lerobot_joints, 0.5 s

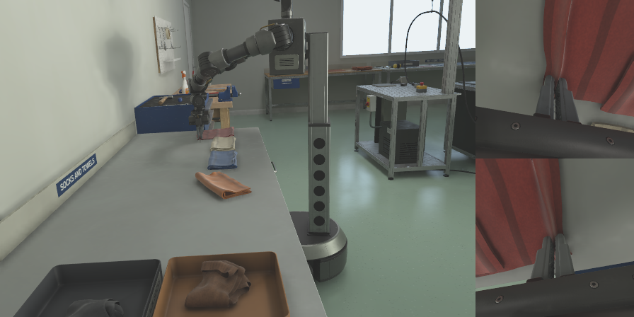R joints 76 0 -124 47 -55 11 43, 599 -120 836, 0 0 -100, 98 20 0, 5. L joints 75 0 -119 59 -57 1 75, 554 73 836, 1 -1 -100, -98 -20 0, 4. Torso joints 869. Base. Camera -93 2215 1321, 19 -94 -27, -98 -18 -5
{"right_j1.pos": 75.8, "right_j2.pos": 0.1, "right_j3.pos": -124.1, "right_j4.pos": 47.0, "right_j5.pos": -54.7, "right_j6.pos": 11.1, "right_j7.pos": 43.0, "right_grip.pos": 4, "left_j1.pos": 75.2, "left_j2.pos": 0.1, "left_j3.pos": -118.8, "left_j4.pos": 58.9, "left_j5.pos": -57.5, "left_j6.pos": 1.2, "left_j7.pos": 74.9, "left_grip.pos": 4, "t1.pos": 869.1, "forward.pos": 0.0, "left.pos": 0.0, "turn_left.pos": 0.0}

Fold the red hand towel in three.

{"right_j1.pos": 79.3, "right_j2.pos": 6.3, "right_j3.pos": -119.9, "right_j4.pos": 63.4, "right_j5.pos": -56.5, "right_j6.pos": 2.1, "right_j7.pos": 49.6, "right_grip.pos": 3, "left_j1.pos": 77.7, "left_j2.pos": 2.6, "left_j3.pos": -116.5, "left_j4.pos": 69.8, "left_j5.pos": -60.4, "left_j6.pos": -4.4, "left_j7.pos": 80.8, "left_grip.pos": 0, "t1.pos": 868.9, "forward.pos": 0.0, "left.pos": 0.0, "turn_left.pos": 0.0}
